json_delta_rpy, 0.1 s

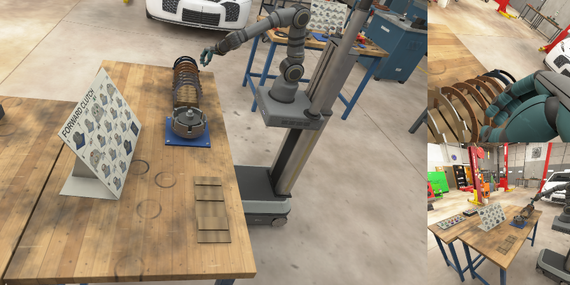R 505 -29 1071, 28 -2 -96, 36 -93 12, 10, tips 13 28 103, 20 51 105, 5 51 104. Base. Camera 687 1273 1660, -19 -75 -63, -98 10 17

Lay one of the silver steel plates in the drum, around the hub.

{"arm": {"position": {"x": 3.6, "y": 12.6, "z": 1.5}, "rotation": {"roll": 0.7, "pitch": -2.0, "yaw": -3.4}, "grip": 0.00, "thumb": {"thumb_x": 1.0, "thumb_y": 6.6, "thumb_z": -2.7}, "index": {"index_x": -1.3, "index_y": -3.2, "index_z": -1.3}, "middle": {"middle_x": 0.0, "middle_y": -3.5, "middle_z": -1.3}}}
